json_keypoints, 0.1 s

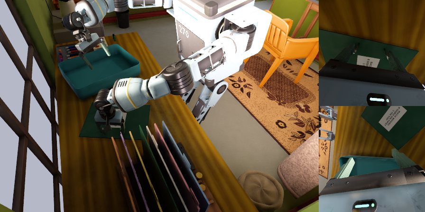R 545 -124 237, -32 28 -90, 89 43 -18, 110. L 605 184 44, 0 -1 -100, 87 -49 1, 95. Base. Camera 664 774 813, -32 -61 -73, -90 44 2
{"right": {"points": [583.7, -157.8, 345.2, 487.4, -151.9, 248.7, 602.5, -96.4, 224.7]}, "left": {"points": [604.4, 185.7, 164.3, 655.1, 156.0, 44.8, 554.3, 212.2, 43.8]}, "base": [0.0, 0.0, 0.000]}

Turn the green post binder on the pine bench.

{"right": {"points": [583.5, -157.5, 345.2, 487.2, -151.6, 248.7, 602.3, -96.1, 224.8]}, "left": {"points": [604.3, 185.5, 164.3, 653.6, 156.6, 44.7, 555.4, 211.4, 43.8]}}
